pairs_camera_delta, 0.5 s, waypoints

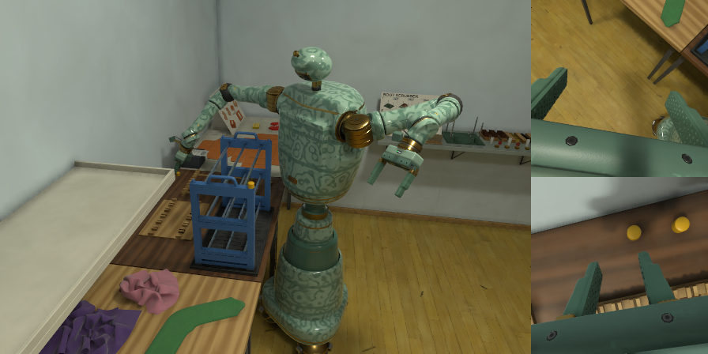R -454 -44 2067, -43 74 51, 18 -49 86, 42. L 355 28 1194, -52 85 2, -43 -28 86, 110. Base. Camera 1004, 2 -89 -46

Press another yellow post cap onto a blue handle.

R: position x=-16 y=+21 z=+41 rotation rx=-2.0 ry=+4.0 rz=+5.3 | L: position x=+0 y=+0 z=+0 | base forward=+0 left=+0 turn_left=+0.0
